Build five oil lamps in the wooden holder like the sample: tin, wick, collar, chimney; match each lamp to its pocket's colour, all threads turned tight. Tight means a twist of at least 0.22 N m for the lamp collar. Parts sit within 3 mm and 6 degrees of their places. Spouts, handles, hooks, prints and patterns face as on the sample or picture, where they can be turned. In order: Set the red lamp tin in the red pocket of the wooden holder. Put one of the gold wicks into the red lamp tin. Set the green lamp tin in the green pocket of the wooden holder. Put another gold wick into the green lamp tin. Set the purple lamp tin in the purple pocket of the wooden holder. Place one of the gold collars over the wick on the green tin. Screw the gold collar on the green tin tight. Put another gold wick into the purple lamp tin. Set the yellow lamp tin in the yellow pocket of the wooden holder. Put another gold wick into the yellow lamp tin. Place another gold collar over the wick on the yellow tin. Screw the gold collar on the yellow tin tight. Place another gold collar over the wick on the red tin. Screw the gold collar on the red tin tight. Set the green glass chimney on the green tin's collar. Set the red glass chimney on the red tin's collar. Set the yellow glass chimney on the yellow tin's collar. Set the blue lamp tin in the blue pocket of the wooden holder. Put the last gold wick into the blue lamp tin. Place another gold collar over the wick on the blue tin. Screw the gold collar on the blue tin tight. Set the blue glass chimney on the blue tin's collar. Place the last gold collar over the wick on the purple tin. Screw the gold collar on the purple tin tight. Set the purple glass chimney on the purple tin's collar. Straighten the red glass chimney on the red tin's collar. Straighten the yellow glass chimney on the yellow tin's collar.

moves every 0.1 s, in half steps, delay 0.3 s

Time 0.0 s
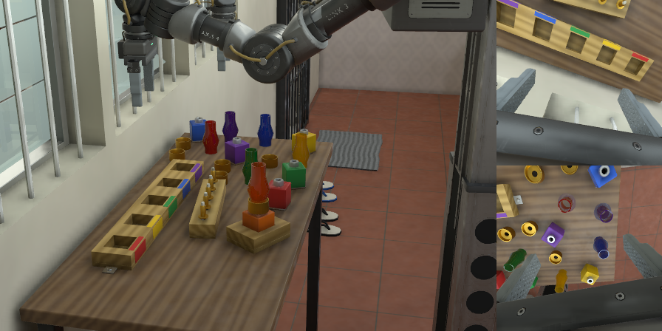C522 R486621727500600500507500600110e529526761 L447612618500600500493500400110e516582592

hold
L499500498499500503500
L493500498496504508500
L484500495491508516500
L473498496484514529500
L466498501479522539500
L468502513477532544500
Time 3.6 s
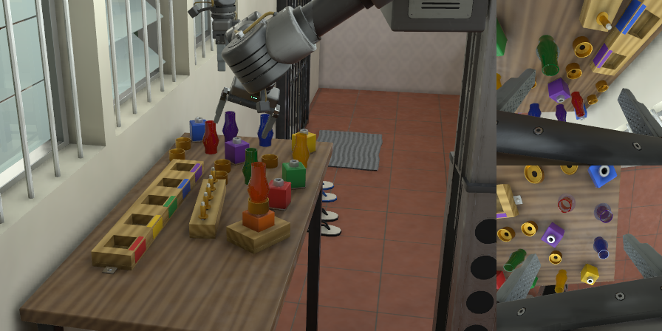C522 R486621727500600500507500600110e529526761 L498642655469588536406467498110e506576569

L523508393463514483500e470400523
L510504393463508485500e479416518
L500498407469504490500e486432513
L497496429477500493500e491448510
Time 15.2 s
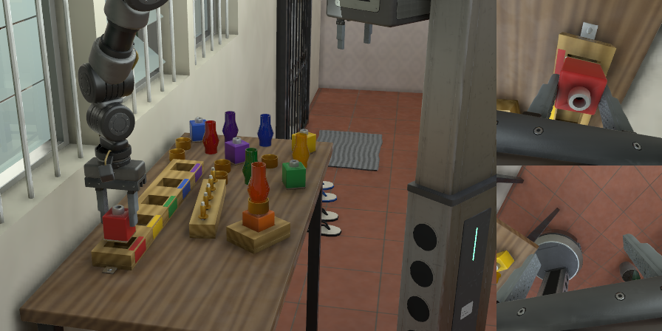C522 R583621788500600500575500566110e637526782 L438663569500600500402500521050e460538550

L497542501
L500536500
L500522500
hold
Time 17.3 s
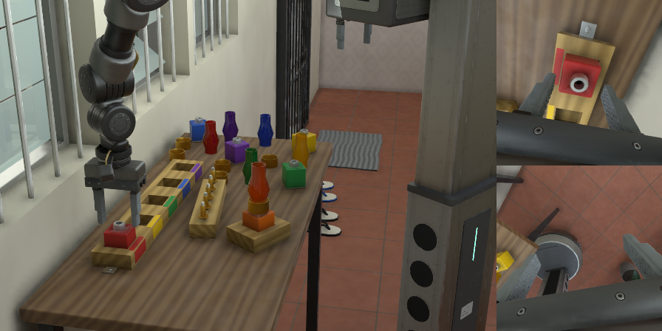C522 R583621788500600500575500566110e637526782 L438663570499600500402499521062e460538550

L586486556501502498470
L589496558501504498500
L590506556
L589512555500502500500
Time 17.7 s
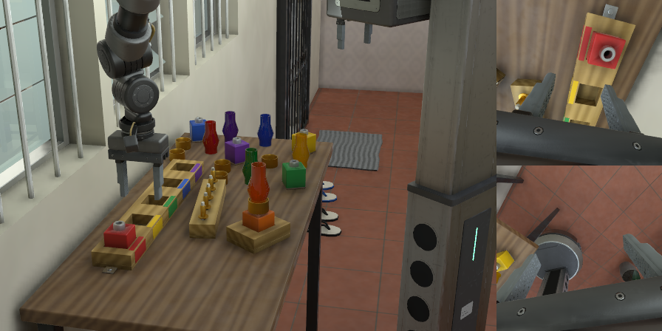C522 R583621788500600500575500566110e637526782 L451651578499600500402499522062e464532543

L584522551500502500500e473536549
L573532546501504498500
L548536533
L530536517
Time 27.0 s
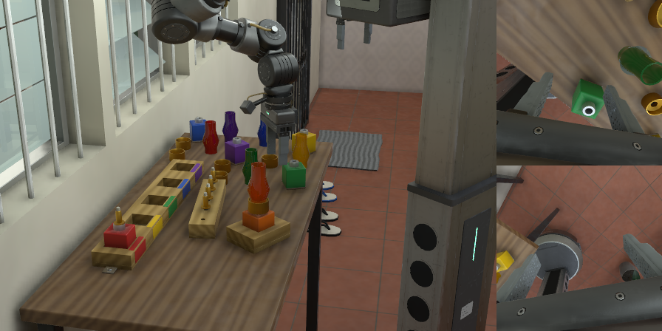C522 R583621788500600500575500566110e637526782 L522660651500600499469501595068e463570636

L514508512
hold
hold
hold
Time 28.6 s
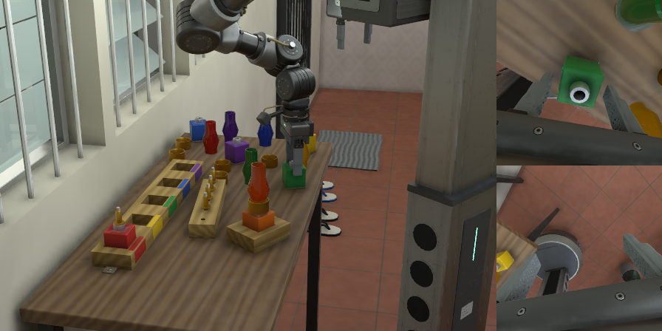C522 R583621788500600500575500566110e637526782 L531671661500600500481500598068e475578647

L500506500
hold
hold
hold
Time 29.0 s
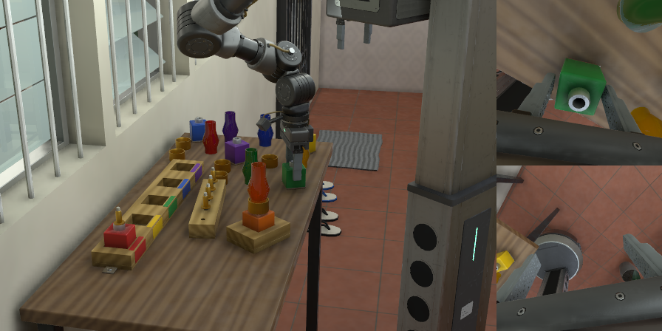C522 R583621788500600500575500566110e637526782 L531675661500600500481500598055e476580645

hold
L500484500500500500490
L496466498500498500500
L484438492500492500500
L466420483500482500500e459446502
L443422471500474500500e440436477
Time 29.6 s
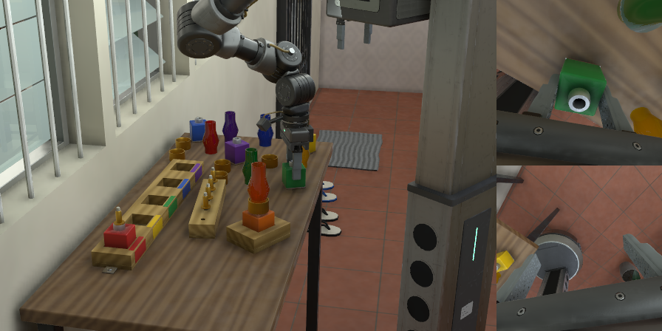C522 R583621788500600500575500566110e637526782 L531674661500600500481500598049e476580646

L423438462498466499500e429438445
L407454453498462499500e424446411
L402468451500462500500e428450390
L400478450500464500500e436452377
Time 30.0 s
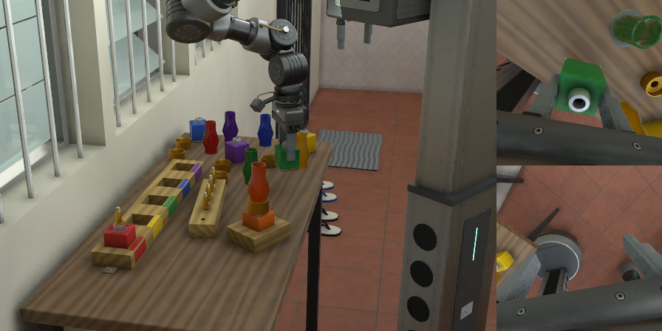C522 R583621788500600500575500566110e637526782 L525660658500600500471499596049e468571645

L402484451500464500500e449454374
L402490451500464500500e461456373
L398494449500462500500e475458376
L398498449500462500500e484460380
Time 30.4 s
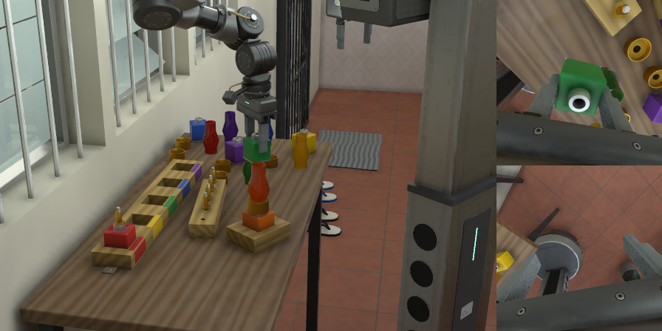C522 R583621788500600500575500566110e637526782 L505652648500600500446500584049e453560624

L397500451500464500500e494464392
L397504451500464500500e501468404
L399508452502462501500e506472420
L402516451501464503500
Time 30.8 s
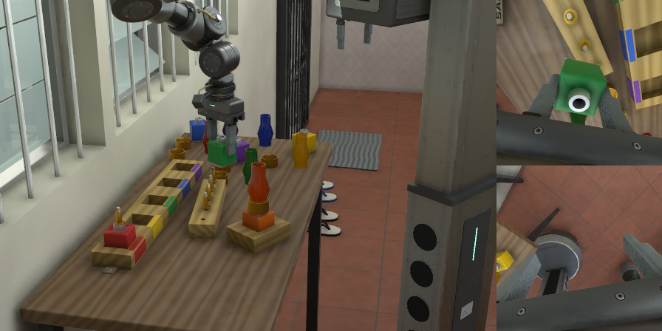C522 R583621788500600500575500566110e637526782 L485651638500600500426501568049e447551599

L403524452499464502500
L414536457500462500500
L430548465500464500500
L459546479500474500500
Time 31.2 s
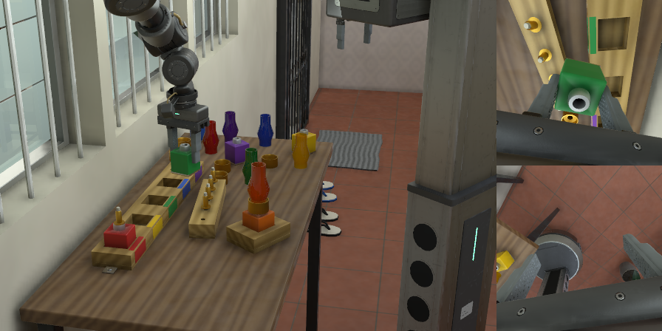C522 R583621788500600500575500566110e637526782 L464653628500600500411500546049e448546581

L482534491499484502500
L498518499
L502506501
hold
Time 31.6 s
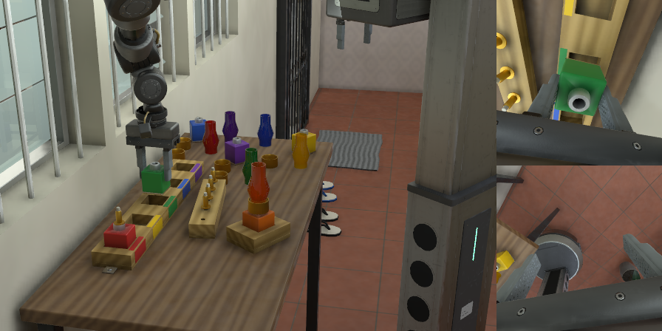C522 R583621788500600500575500566110e637526782 L449661621501600500403501524049e450548577

hold
hold
L498506499501498498500
L498516499
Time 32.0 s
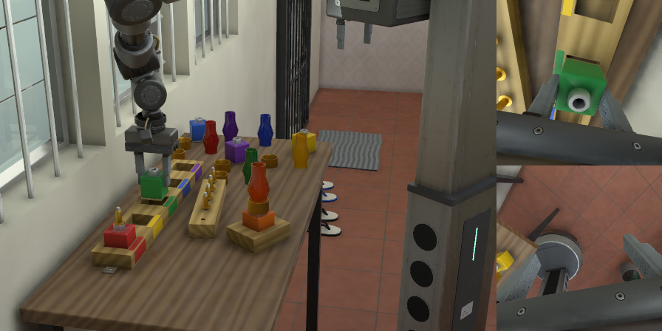C522 R583621788500600500575500566110e637526782 L449664621500600500402500521049e450549578

L500530500
L502540501
L502536501
L500524500
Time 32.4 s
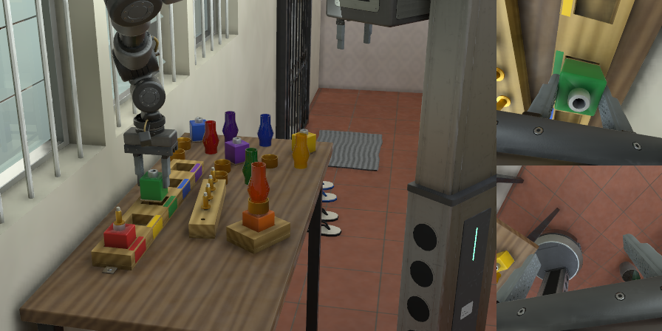C522 R583621788500600500575500566110e637526782 L449665620501600500402501520049e450550578

hold
hold
L503502499500500500513
hold
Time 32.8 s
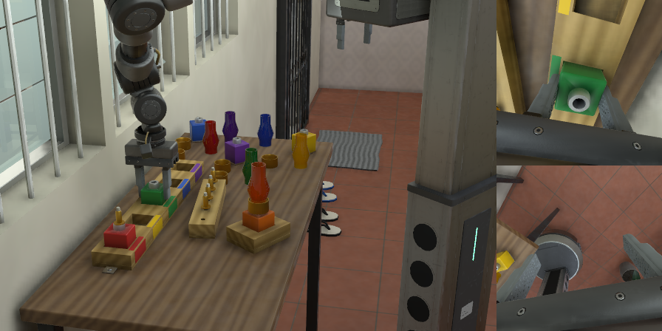C522 R583621788500600500575500566110e637526782 L449672621501600500402501520049e451554581

hold
hold
L500496500
L498482499
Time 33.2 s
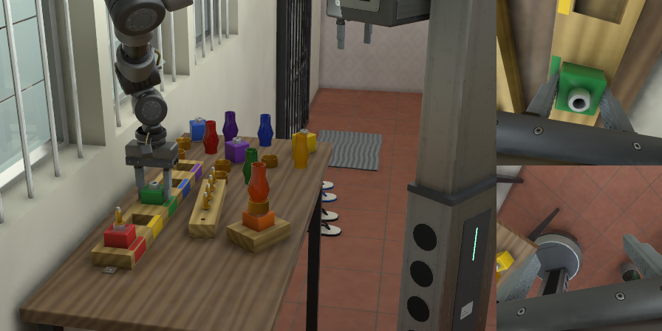C522 R583621788500600500575500566110e637526782 L449672621500600500402500521059e451554581

L497462501
L500440500501506498500e492458480
L504426500501516498500
L518432500500524500500
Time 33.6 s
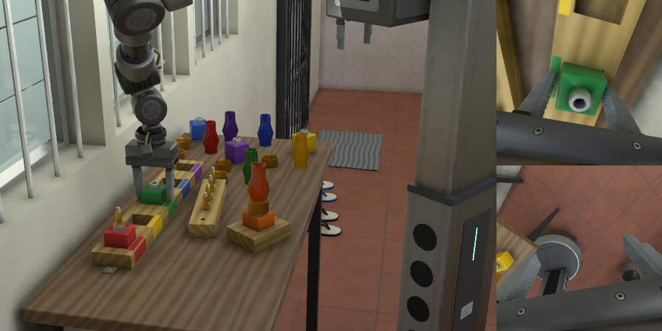C522 R583621788500600500575500566110e637526782 L449671621500600500402500520062e451554580

L536446500499530502470
L559472498500532500500
L577494498500534500500
L586512498500534500500
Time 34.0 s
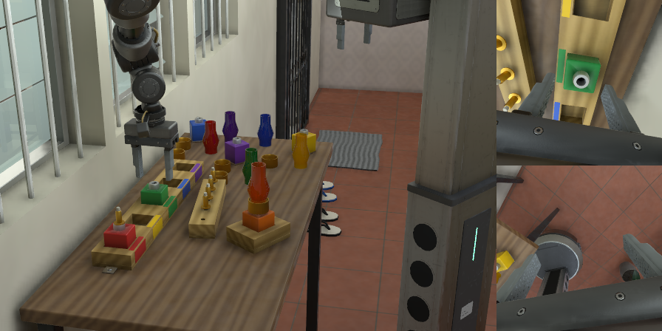C522 R583621788500600500575500566110e637526782 L450658621501600501404501530062e449545576

L587520501500534500500
L579524499500532500500
L567522500500530500500
L547516499501524498500
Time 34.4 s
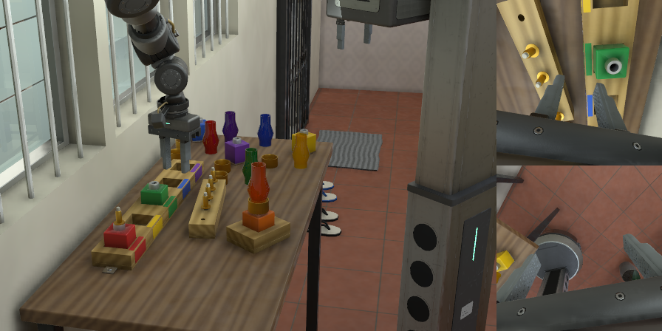C522 R583621788500600500575500566110e637526782 L462655620500600500413500549040e450546575

L530510499501516498500
L513504500
L504502500
hold
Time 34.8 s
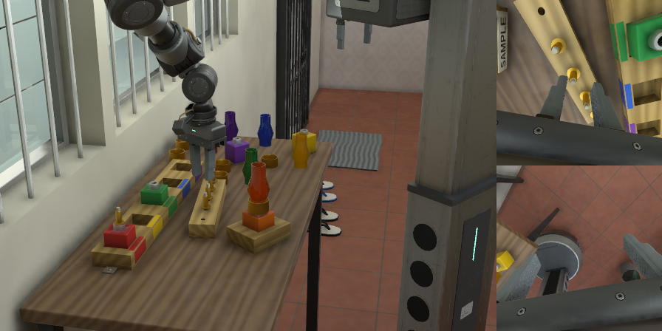C522 R583621788500600500575500566110e637526782 L478660620500600500427500568032e450552578

hold
L500510500499500502500e498502513
L500520500
L500528500
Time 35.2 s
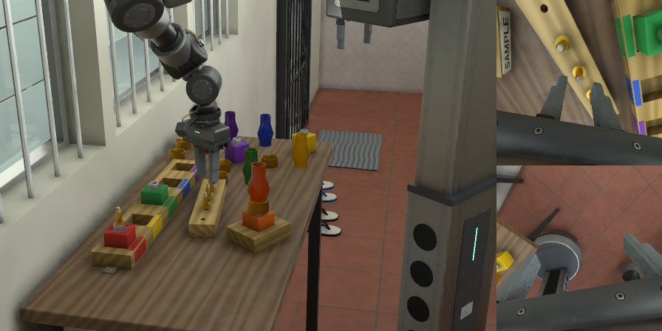C522 R583621788500600500575500566110e637526782 L480660620501600501429500570032e451552579

L500534500
L500534500
L500532500
L500522500
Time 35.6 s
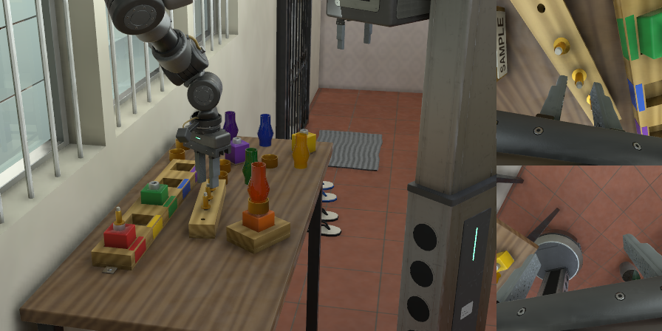C522 R583621788500600500575500566110e637526782 L480665620500600500429500570032e451554581

L502514501500500500475
L500508500
hold
L500502500
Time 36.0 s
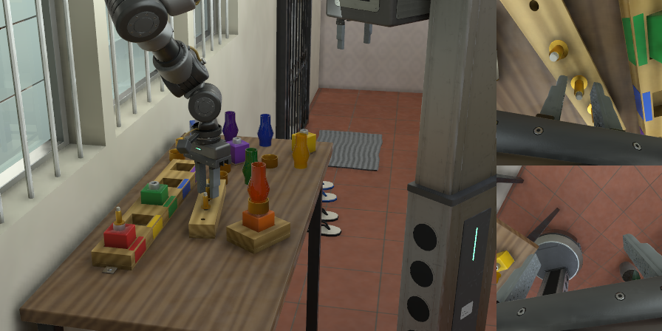C522 R583621788500600500575500566110e637526782 L480670620500600500429500570032e452558582

hold
hold
hold
hold
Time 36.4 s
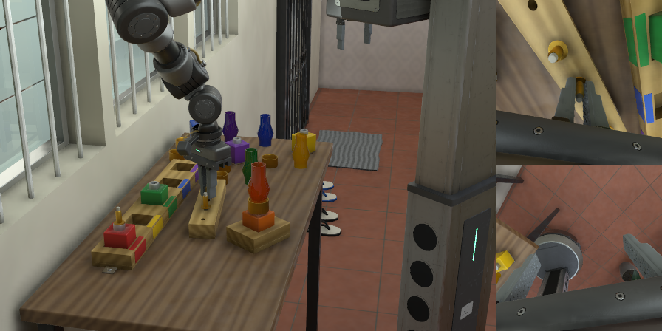C522 R583621788500600500575500566110e637526782 L480671620500600500429500570011e452558583

L500484500
L500464500500500500492
L497434501
L494412499
L473412500
L449428499498500499500
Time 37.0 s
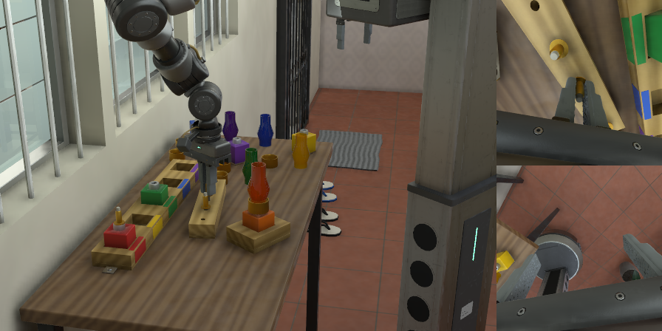C522 R583621788500600500575500566110e637526782 L480668620500600500429500570011e451557582

L421458501e495454479
L401482502e496464485
L396500502
L406506500
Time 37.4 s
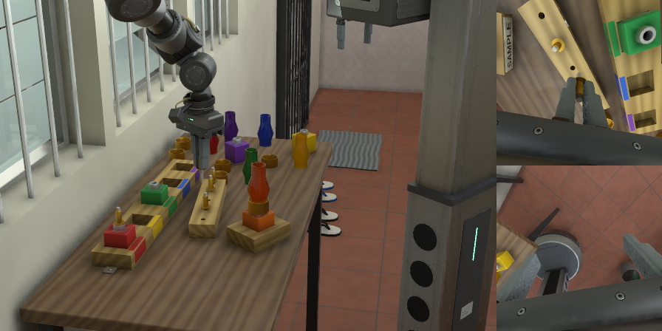C522 R583621788500600500575500566110e637526782 L475651620500600500429500570011e450546576

L430508501
L455506500
L480502499
hold
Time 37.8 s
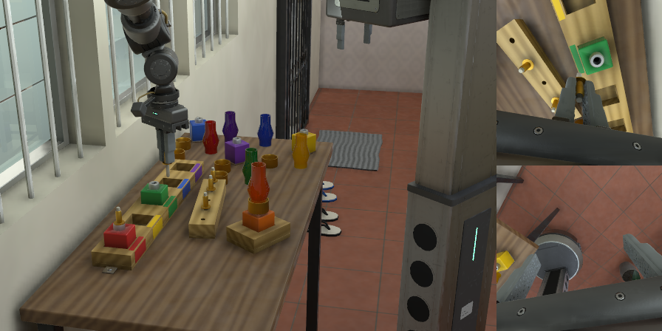C522 R583621788500600500575500566110e637526782 L457650621501600500429501570011e449541574

hold
L500500500
hold
L500504500
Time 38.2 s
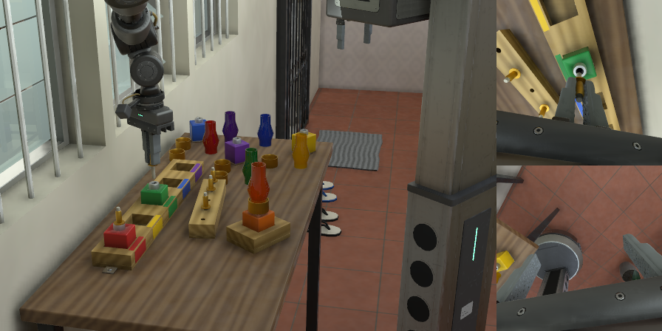C522 R583621788500600500575500566110e637526782 L449651621500600500429500570011e449541574

L500514500
L500524500
L500536500
L500540500
L502540501
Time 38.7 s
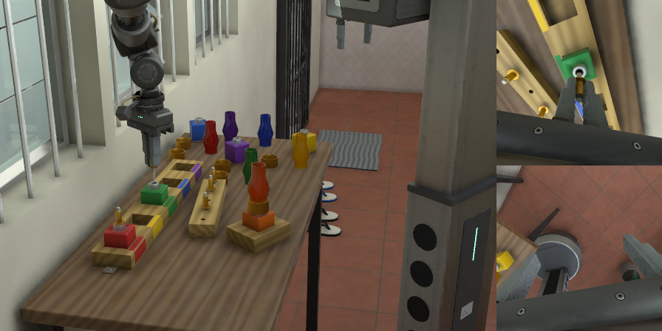C522 R583621788500600500575500566110e637526782 L449652621500600500429500570011e449542575

L500530500
L500520500
L500510500
hold
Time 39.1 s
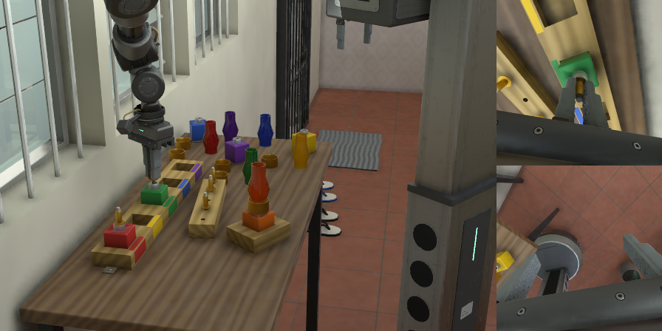C522 R583621788500600500575500566110e637526782 L449660621500600500429501570011e449546577

hold
hold
L500502500500500500515
hold
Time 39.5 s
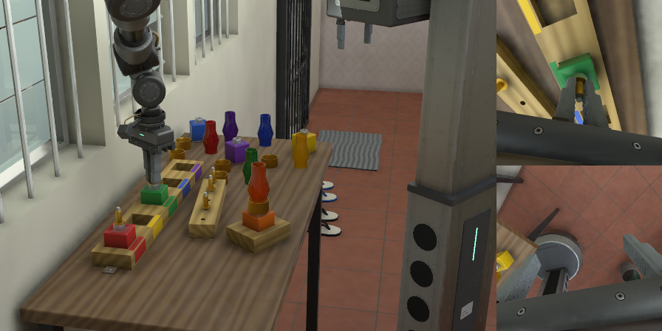C522 R583621788500600500575500566110e637526782 L449662621500600500429500570011e449547578

hold
hold
L500496500
L500480500
L500462500
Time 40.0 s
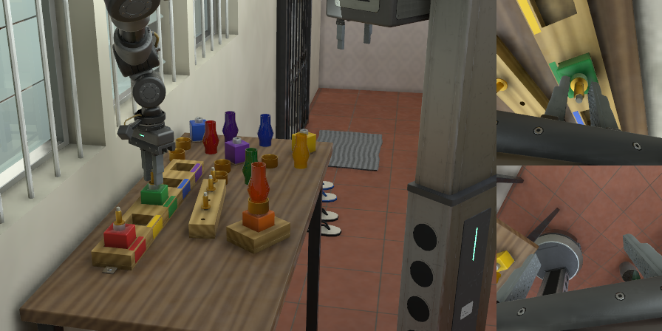C522 R583621788500600500575500566110e637526782 L449662621500600500429500570026e449548578

L503444504
L508436511e496464491
L521452538500502500500
L536478567
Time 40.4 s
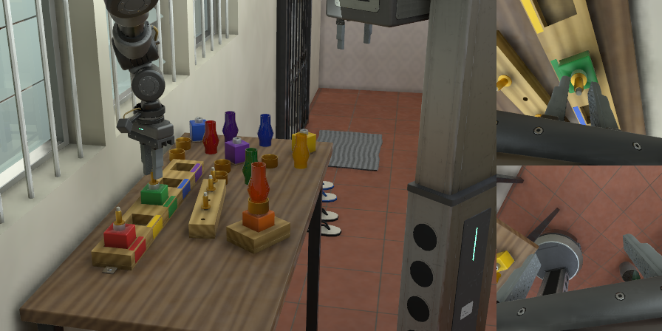C522 R583621788500600500575500566110e637526782 L449657621500600500429500570026e449546577

L549498589498504499500
L554506598498506499540
L556512602500506500540
L555514599500506500540e501528610
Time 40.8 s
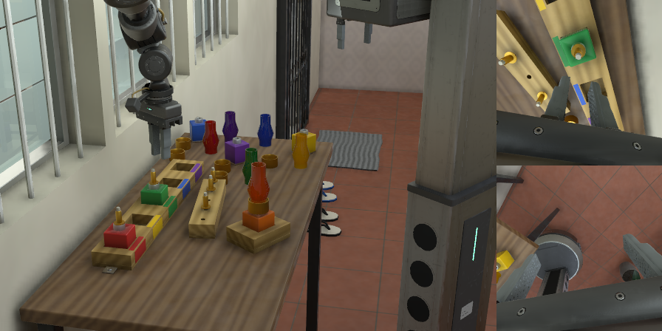C522 R583621788500600500575500566110e637526782 L454649630500600500429500571026e448542580

L557516600500506500537e507526615
L556516602500506500500e514524614
L556516602500506500500e523528610
L555516604500506500500e529524608
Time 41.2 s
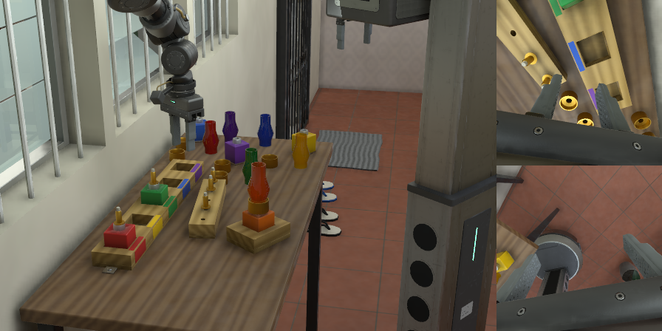C522 R583621788500600500575500566110e637526782 L465652650500600499433500574053e446548601

L556518602500506500500
L557518600502506501500
L557518600502506501500
L555518599
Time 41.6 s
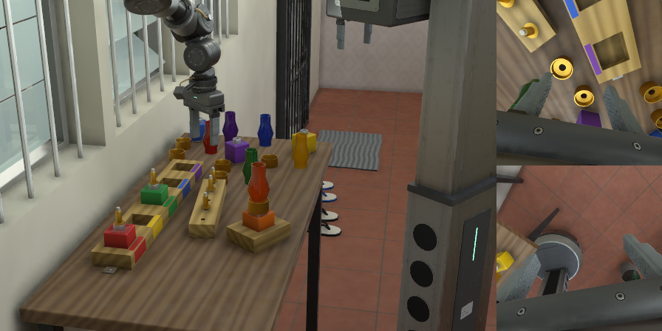C522 R583621788500600500575500566110e637526782 L477655671500600499436501577068e451553624

L554520594500506500500
L547520584
L534518562500504500500e546508556
L520514537
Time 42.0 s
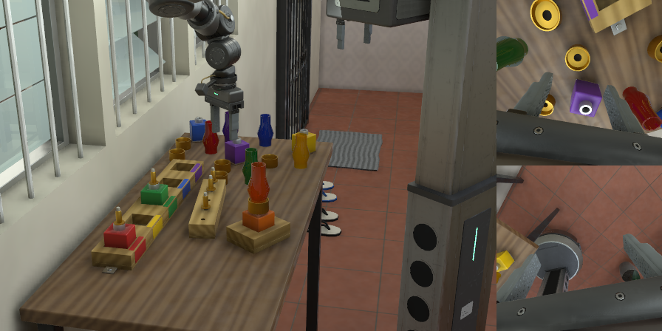C522 R583621788500600500575500566110e637526782 L488659692500600500438500579068e461558644

L508508515502502501500
hold
hold
hold
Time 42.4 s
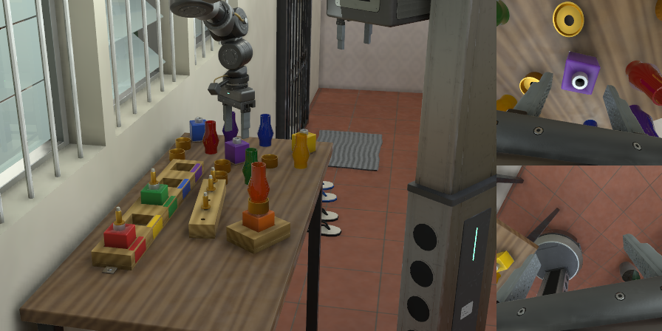C522 R583621788500600500575500566110e637526782 L494663703500600499440501580068e471561657

hold
L499508502501500498500
L499520502
L499532502
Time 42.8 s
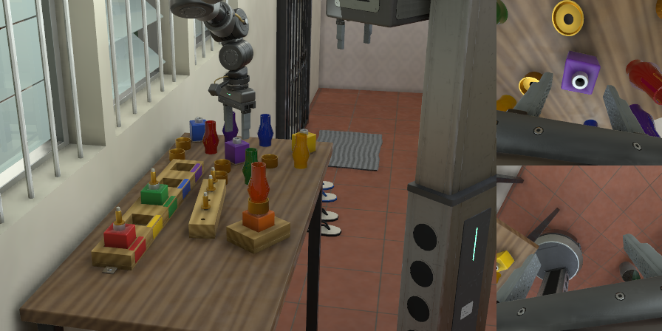C522 R583621788500600500575500566110e637526782 L494663703500600500441500581068e471561657

L500538500
L500538500
L500534500
L502526501
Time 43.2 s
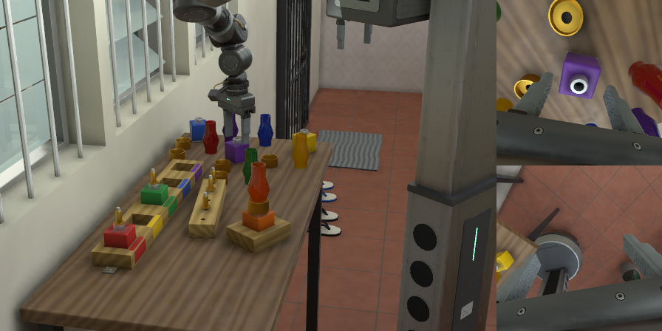C522 R583621788500600500575500566110e637526782 L494667704500600500441500581068e473563657

L501518498500500500475
L498508499
L498504499
L500502500
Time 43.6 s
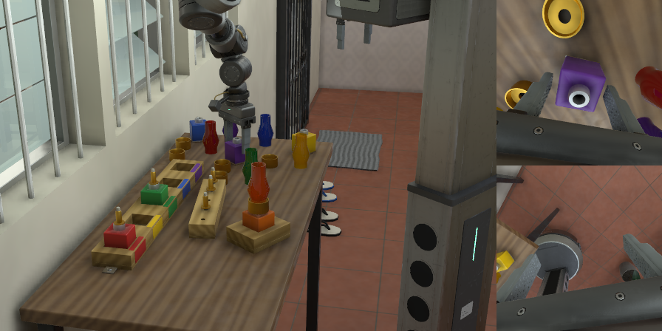C522 R583621788500600500575500566110e637526782 L495674704501600500441500581068e476568658

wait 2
L500502500500498500492
hold
L500502500500500500500
hold
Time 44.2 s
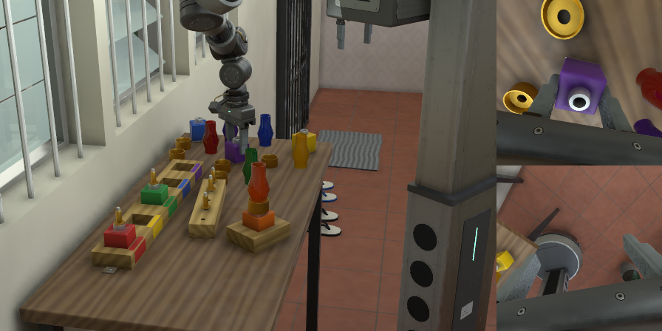C522 R583621788500600500575500566110e637526782 L494674704500600500441500581049e476569658

hold
L500488500
L499468497500498500500
L490436493500490500500
L480418481500480500500e453450479
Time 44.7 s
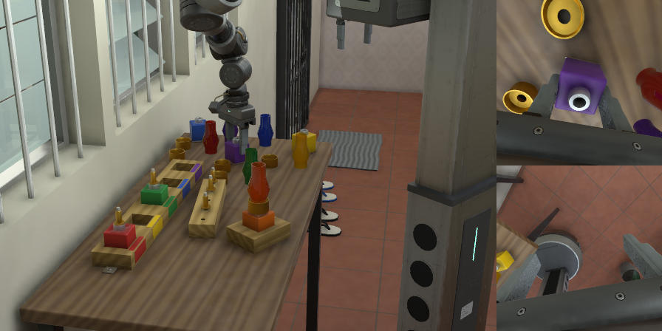C522 R583621788500600500575500566110e637526782 L494674704500600500441500580049e476569658

L460426464500470500500
L444448447498462499500
L428476433498458499500
L422498428500458500500
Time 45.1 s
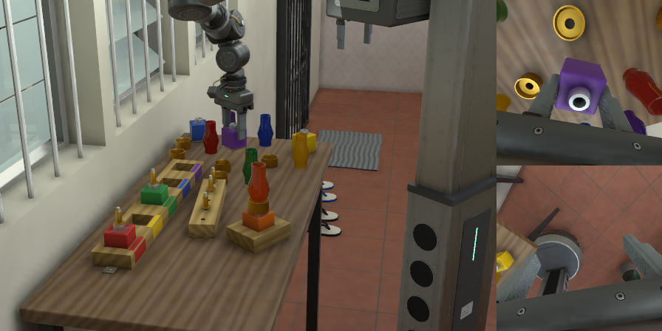C522 R583621788500600500575500566110e637526782 L492662701500600501433499574049e470562655

L419516424500460500500
L420522427500460500500
L427524432500460500500e475502429
L433522437500460500500
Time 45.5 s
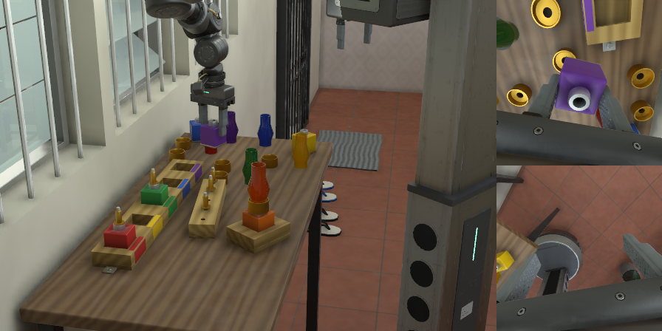C522 R583621788500600500575500566110e637526782 L477658688500600500415500552049e459558641

L451518455500470500500
L471512472500482500500
L487504487499492502500
hold
